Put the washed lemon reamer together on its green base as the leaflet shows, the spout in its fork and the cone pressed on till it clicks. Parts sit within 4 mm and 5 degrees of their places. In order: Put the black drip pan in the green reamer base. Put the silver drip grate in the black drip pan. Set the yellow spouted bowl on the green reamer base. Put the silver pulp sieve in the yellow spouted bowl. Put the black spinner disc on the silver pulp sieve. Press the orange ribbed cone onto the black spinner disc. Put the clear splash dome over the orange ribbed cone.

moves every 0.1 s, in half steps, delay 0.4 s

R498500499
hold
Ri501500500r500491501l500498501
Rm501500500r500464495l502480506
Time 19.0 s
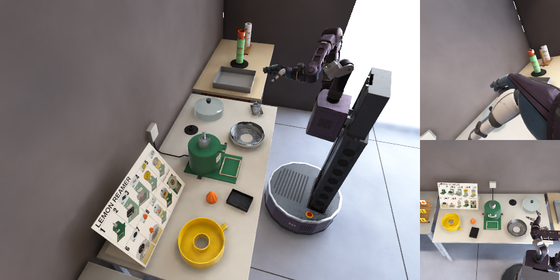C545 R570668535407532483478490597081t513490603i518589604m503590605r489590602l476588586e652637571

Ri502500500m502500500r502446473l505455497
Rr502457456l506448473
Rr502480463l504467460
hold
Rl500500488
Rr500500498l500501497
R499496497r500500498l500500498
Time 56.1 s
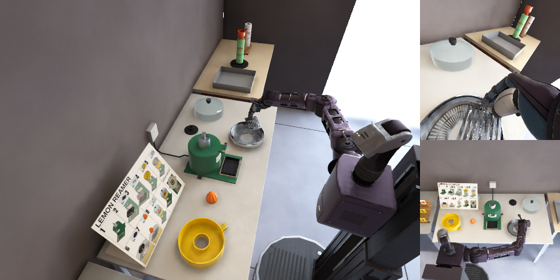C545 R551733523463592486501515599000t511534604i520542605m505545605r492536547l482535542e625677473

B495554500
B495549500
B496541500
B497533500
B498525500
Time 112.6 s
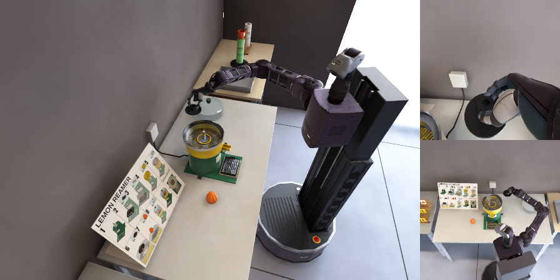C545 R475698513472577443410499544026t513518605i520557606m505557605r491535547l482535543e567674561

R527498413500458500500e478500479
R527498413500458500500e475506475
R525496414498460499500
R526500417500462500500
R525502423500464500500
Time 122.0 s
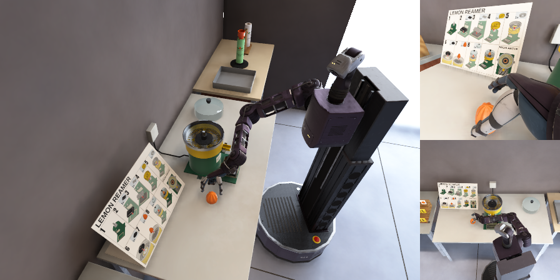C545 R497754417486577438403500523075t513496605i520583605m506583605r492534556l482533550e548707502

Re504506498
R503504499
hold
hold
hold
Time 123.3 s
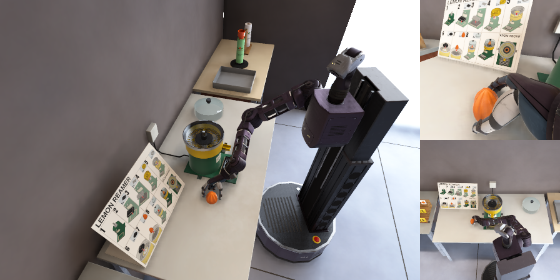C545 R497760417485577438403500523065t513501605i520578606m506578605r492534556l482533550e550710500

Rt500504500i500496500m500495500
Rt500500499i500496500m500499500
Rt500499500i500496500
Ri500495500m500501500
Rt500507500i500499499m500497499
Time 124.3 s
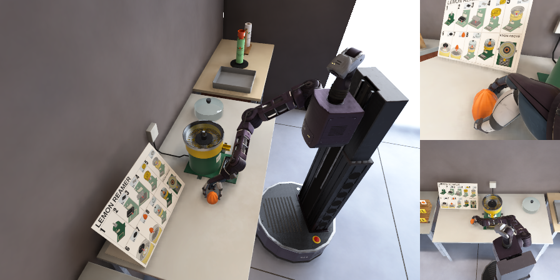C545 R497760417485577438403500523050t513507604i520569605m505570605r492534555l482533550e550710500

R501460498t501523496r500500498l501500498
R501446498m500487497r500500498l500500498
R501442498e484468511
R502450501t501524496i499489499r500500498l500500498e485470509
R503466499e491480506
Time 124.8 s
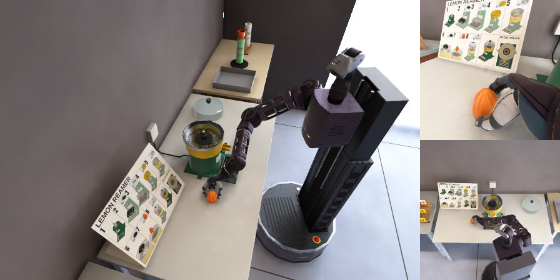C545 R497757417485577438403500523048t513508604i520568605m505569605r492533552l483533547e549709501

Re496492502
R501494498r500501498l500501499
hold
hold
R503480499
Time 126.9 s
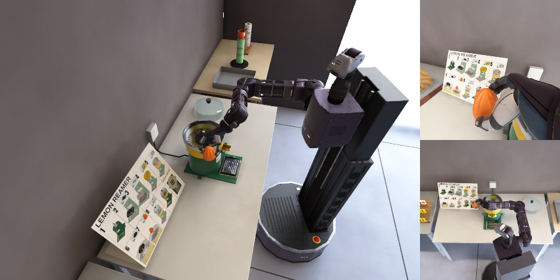C545 R493695440483576437403499524048t513508605i520568605m505569605r491536547l482535543e543675526

R487500600500502500500e546496569
R491514570
R495526537
R498524511
hold
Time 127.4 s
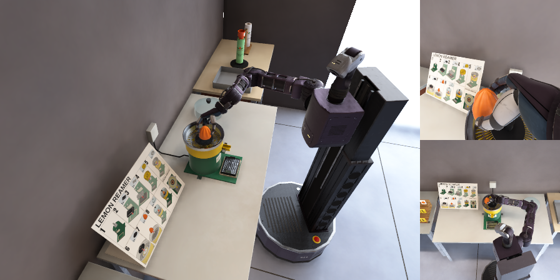C545 R489695466482576437403498524048t513508605i520568605m505569605r491536547l482535543e555675548

hold
R504498498
hold
R504502498
R502508497499498502500
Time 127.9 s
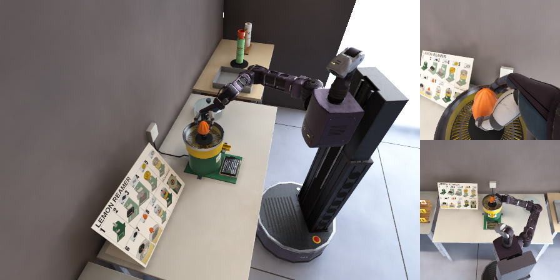C545 R488699474482576437403498525048t513508605i520568605m505569605r491536547l482535543e557677551

R502512497
R501514498
R501510498
hold
Rt499523496i498488499m501487497r500501500
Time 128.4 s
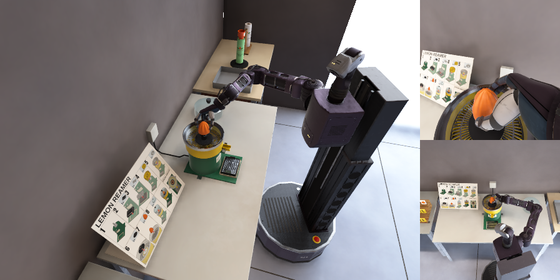C545 R488700474482575437403497524048t513508605i520568605m505569605r491536547l482535543e558678551

hold
hold
R501506498499488497500
R498506499499474497500
R498506499501466498500
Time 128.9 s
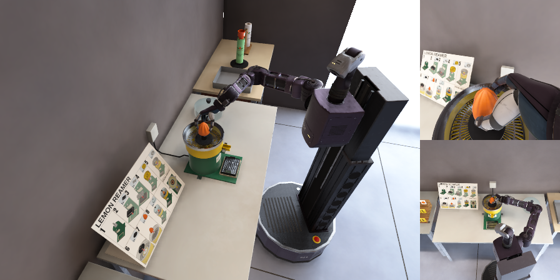C545 R488701474482575436403497524048t513508605i520568605m506569605r491536547l482535543e558678551

R498506499501464498500
R497506498501462498500
R497506498500462500500
R498504496500464500500
R498504496500464500500
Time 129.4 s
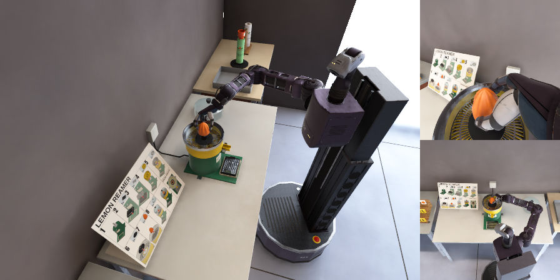C545 R488701474493575434400497507048t513508604i520568605m506569605r492536547l482535543e558677552

R498504496501462498500
R498504496500462500500
R498504496500462500500
R498504496500464500500
R500506496500472500500
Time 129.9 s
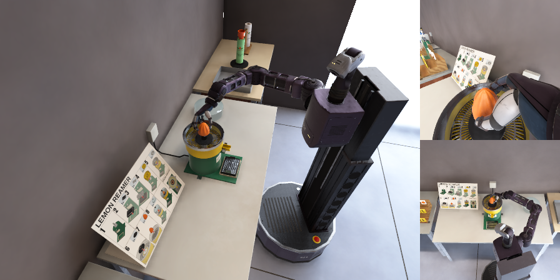C545 R488701474514575435403498477048t513508604i520568605m506569605r492536547l482535543e556679549

R502506497499482502500t502524496m500488497
hold
hold
hold
hold
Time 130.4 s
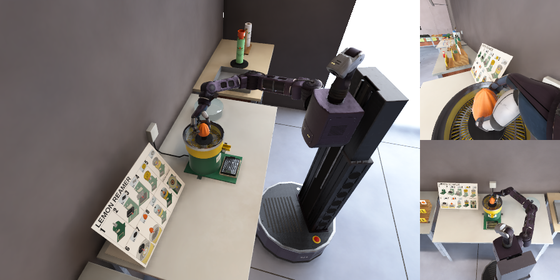C545 R487702473532574441413498451048t511508604i520568606m506569605r492536547l482535543e552682542

R501506498501500498500t503529494i498486498m499485496
R501512498t505543486i498479495m499478493e500498500
R501518498501502498500t506546483i498477494m499476492
R500516500t506548481i498474493m499474491
R501518498501504498500
R501522498
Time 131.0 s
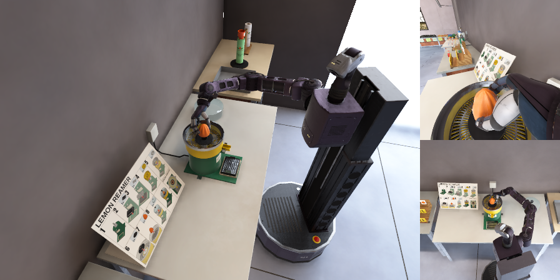C545 R487704473533574442414498449047t512509604i520568605m505569605r492536547l482535543e551682541

R501528498502502497500
R501534498502502497500
hold
hold
R500520496
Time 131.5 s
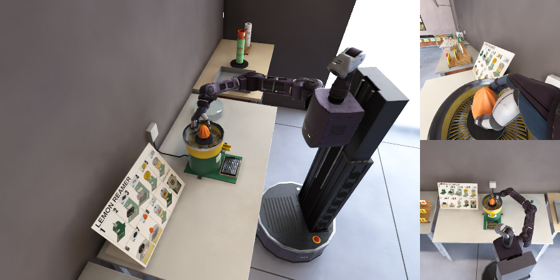C545 R487706474532574440413498451046t515509605i521568605m505568605r492536547l482535543e552683542

R500510496
R500500496
R500492496
R502490497
hold
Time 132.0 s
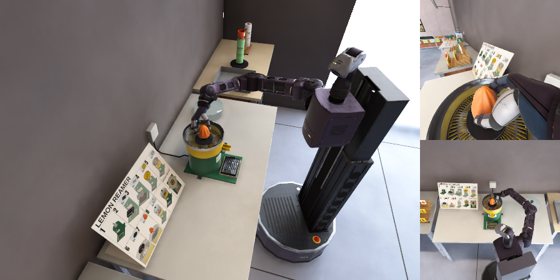C545 R487706474532573440413498451046t516509605i522568605m505568605r492536547l482535543e552683542

hold
R501494498t504539489i498481497m500481495
Rt501514499i499494500m500493499
Rt500499500i500501500m500501500
Rt500497500i500503500m500503500
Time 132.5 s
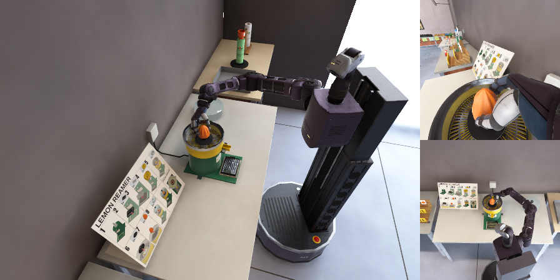C545 R487705474532574441413500451046t513509605i520567605m504568605r492536547l482535543e552682542

Rt501496499i501505500m500505500
Rt501488499i500514500m501514500r500498502l500499503
Rt501492499i500508500m501509500r500499502
Rt500497500m501503500r500498505l501498505
R503498499t500503500r500499503l500500503
R504482498i500499500
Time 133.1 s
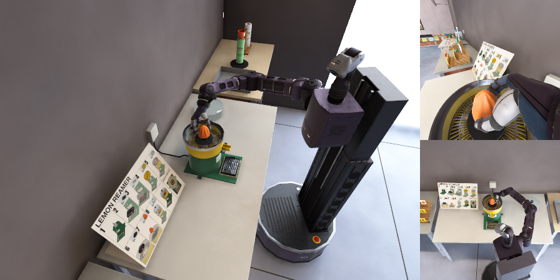C545 R487704474532574441413499451055t513504604i520572606m504572605r492536547l482535543e552682542

R502464497r500500502l500500501
R502444497l500500501
R501432498
R503434499r500500502l500500501
R504450498
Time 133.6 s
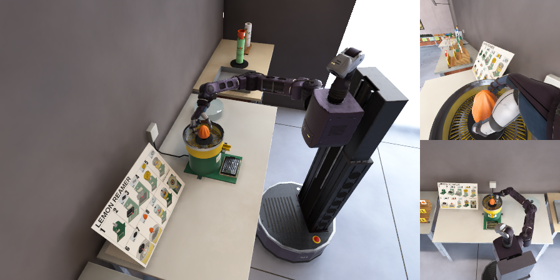C545 R487701474533574441413500451065t513500604i520578606m505578606r492534552l482534548e551680542

R502472497
Rr500500501
hold
hold
Rl501499501
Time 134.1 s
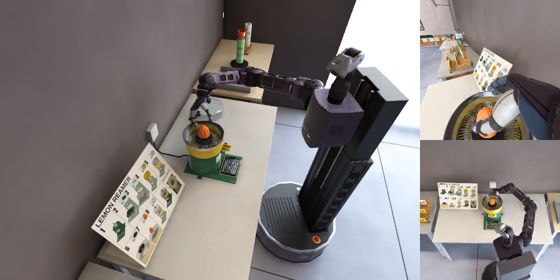C545 R487688474533574441413500451065t513500604i520578606m505578606r492534555l481534549e550674541

hold
R504500498
Re504496505
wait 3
R496504514500506500500t500507501i500496500m500495500
R489510536500512500500
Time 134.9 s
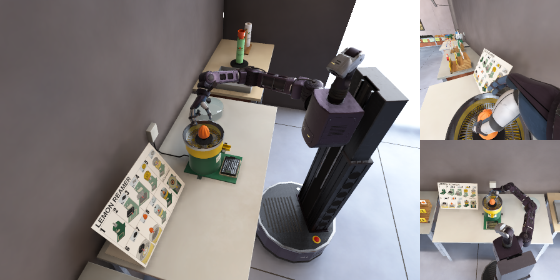C545 R487688474532574441413500451065t513500604i520578606m505578606r492534555l482533550e550674541

R482520562500520500500m500495500
R477526582500526500500t499500500i500501500m500499500
R473530596503532499500t500509499i500496500m500495499r500500499l500500499
R468532603503534499500t500500499i500497500m500499500r500499500l500500501e530504538
R468532603502534501500t501511499i499494500m500493499r500500499l500500499
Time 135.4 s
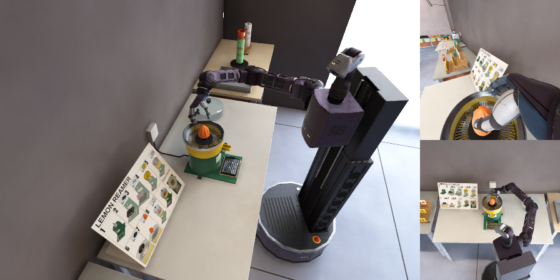C545 R484691482527574438408500460054t513507605i520574606m505573606r492534555l482533550e552675545

R467532605502536501500t500496500i500500499m500501500r500500501l500500501
R472534605503536499500i500501500
R477536608503536499500
R487534610502536501500
R500534609502538501500
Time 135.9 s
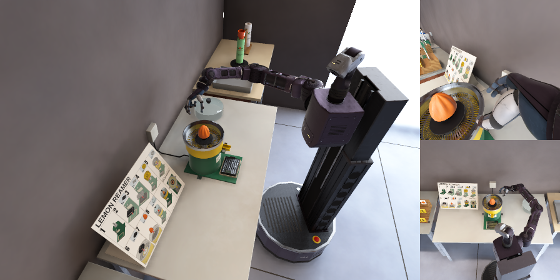C545 R476699506510574434401500485043t513513604i520570605m505568605r492534555l482533550e559677553

R515534608502538501500e551502544
R525536608503538499500e559498544
R537536606503536499500
R547536603503536499500
R551532599502536501500
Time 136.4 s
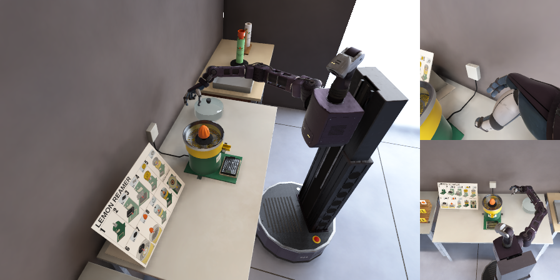C545 R473708533489575435401500517052t513507604i520572606m505571605r492534556l482533551e568679561

R553532597500536500500
R554534598501534498500
R553534597501534498500
R549532592503532499500
R543534582502530501500
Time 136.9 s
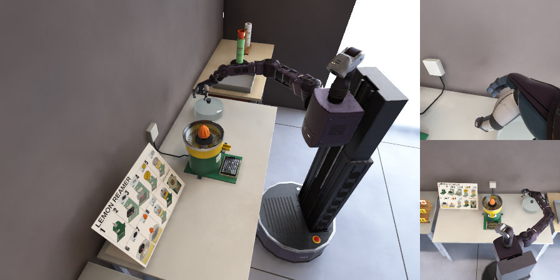C545 R483717560470576442412500547052t513507604i520572606m505571605r492534556l482533551e585679572

R530540554502520501500
R514540523
R502526504501502498500
R499510497
hold
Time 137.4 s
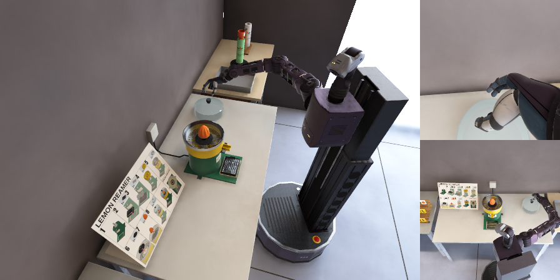C545 R494726581456576452426500567052t513507604i520572606m505571605r492534556l482533551e595678576

R502498497
hold
R500506496
R499520494
R499534494
R499540497500502500500
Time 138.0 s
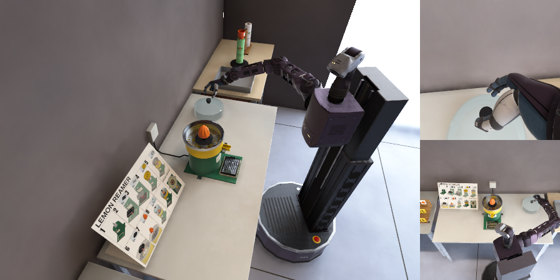C545 R494729582456577453427500568052t513507604i520572606m505571605r492534556l482533551e595679575

R501538498
R501528498
R501516498
hold
hold
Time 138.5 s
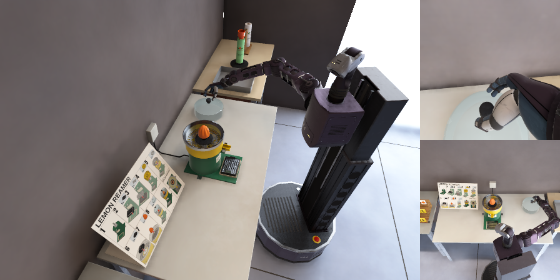C545 R494736582456577453427500568052t513507604i520572606m505571605r492534556l482533551e593682574

hold
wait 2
R499498494
hold
R500498496
hold
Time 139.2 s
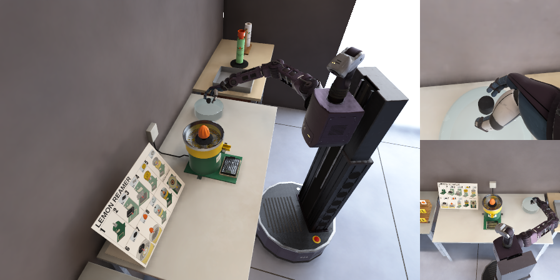C545 R494740582456577453427500569052t513507604i520572606m505571605r492534556l482533551e592683574

hold
Rt500505500i500496500m500495500
hold
Rt500505500i500496500m500495500
Rt500505500i500495500m500495500
Rt500504500i500495500m500495500
Rt500504500i500495500m500495500
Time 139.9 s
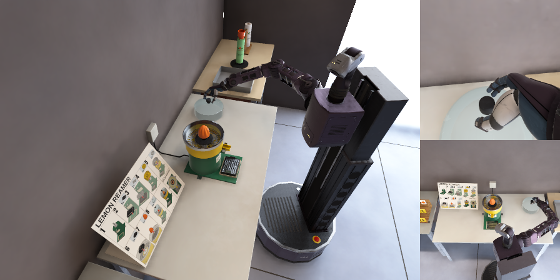C545 R494739582456577453427500569046t513510604i520569606m505568605r492534556l482533551e592683574

Rt500504500i500494500m500495500
Rt500504500i500494500m500495500
Rt500504500i500494500m500495500
Rt500504500i500494500m500501500
Rt500499500i500493500
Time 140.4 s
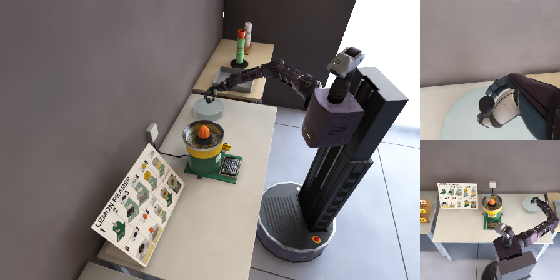C545 R494739582456577453427500569034t513515604i520563606m505561605r492534556l482533551e592683574

Rt500504499i500497499m500497499r500500499l500500499
Rt500509498i499495498m500494498r500500498l500500498
Ri499497498r500500497l501500498
R502490497t500507499m500497500l501500498
R502478497t501509498m500497499r500500498l501500498
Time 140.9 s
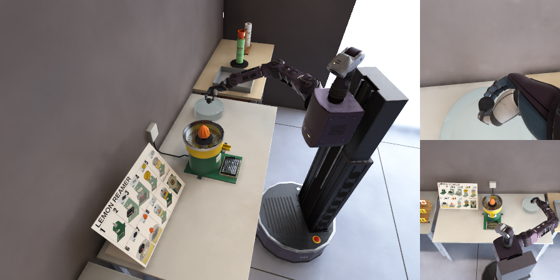C545 R494739582456577453427500569028t513517605i520556606m505560605r492534556l482533550e592683574

R501462498t501510498i499496499m500496499r500500498
R500448496t502511498i499495499m500495498r500500498l500500498
R502444497t502512498i499494499m500494498r500500498l500500498
R502450497t502513497i500493498m500493498r500500498
R501466498r500500498l500501498
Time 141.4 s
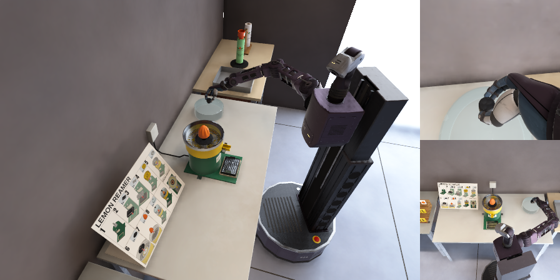C545 R494737582456577453427500569026t512519604i520556605m505558605r492534553l483533548e593681574

R502482497r500500498
Rr500501498l500501498
hold
hold
R500480488500496500500
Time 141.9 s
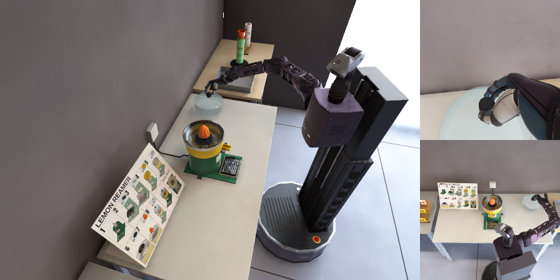C545 R494727582456577453427500569025t513519604i520556605m505558605r492533550l482533545e595678576

R499462476500494500500r499501499l500501499
R498434458500490500500
R498416447502486501500
R498402440502482501500
R497398437501482498500
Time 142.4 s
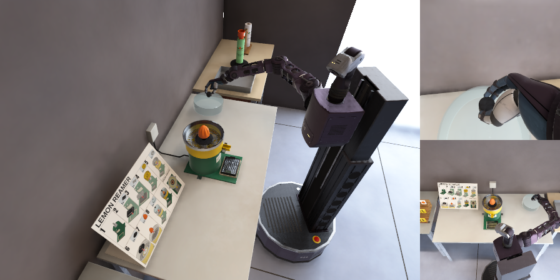C545 R494725581457577453426500568025t513519604i520556605m505558605r492534548l482534543e596677576

R497394434501482498500e488480500
R497394434500482500500e481480497
R497392434500482500500e475482494
R497396434501482498500e465484488
R496400427503480499500e460480484
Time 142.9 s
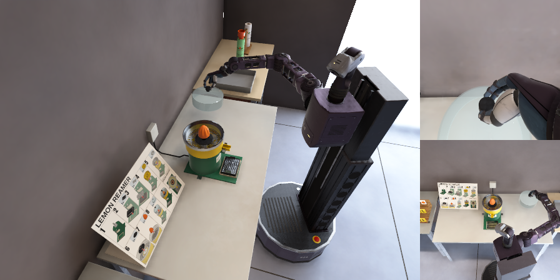C545 R493704567463578448418500558025t513519604i520555605m505558605r491535547l482535543e596673576

R496404420502480501500e455478481
R495416410500480500500e450480478
R495432400501480498500t503513497r500501500e452480475
R494450390501480498500
R495466381503480499500
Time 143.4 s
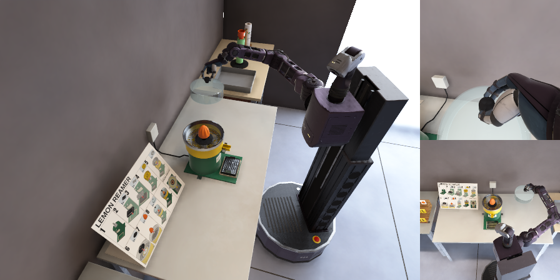C545 R492678551472578444410500544025t513519604i520555605m505558605r491535547l482535543e587668573

R494480378500482500500
R495490376500482500500
R496498379500482500500
R495498376503482499500
R494498378503482499500e447488450
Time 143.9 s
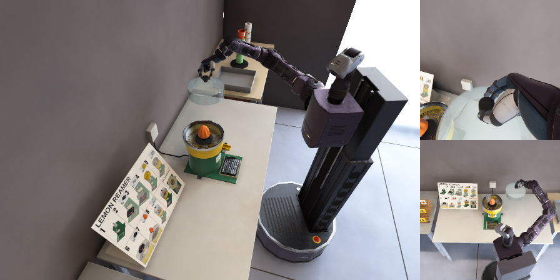C545 R490665524483579442404500529025t514519604i520556605m505557605r491536547l482535542e574664566

R494498378500482500500e447484445
R496500379500482500500
R496508382500484500500
R498538413500488500500
R500568451500492500500
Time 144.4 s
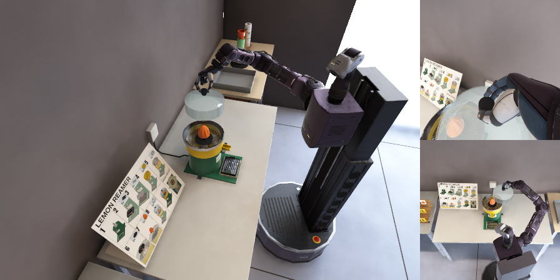C545 R488665491494580441401501512025t514519604i520556605m505557605r491536547l482535542e561661554

R502572482t500514497i498494499
R503558495
R504530498
hold
hold
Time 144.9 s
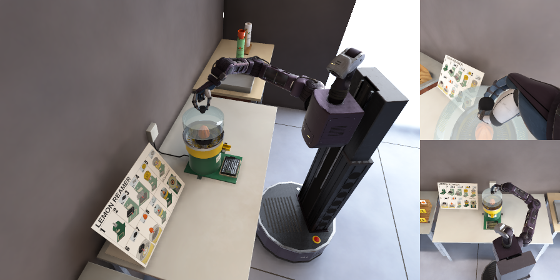C545 R488674473500580441400501503025t514519604i520556605m505557605r491536547l482535542e553666546

hold
hold
hold
R503498499
hold
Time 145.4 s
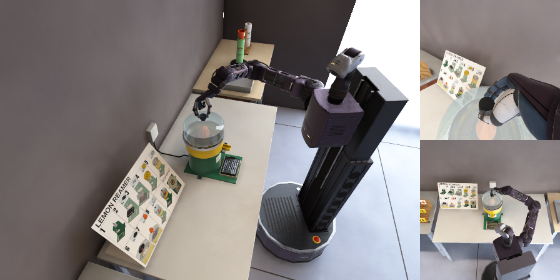C545 R488680473499580440400501502025t513519604i519556606m505557605r491536547l482535542e554668547

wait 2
R503502499501500503500
R500510500501500506500
R500518500
R501522498
R504518498e504502505
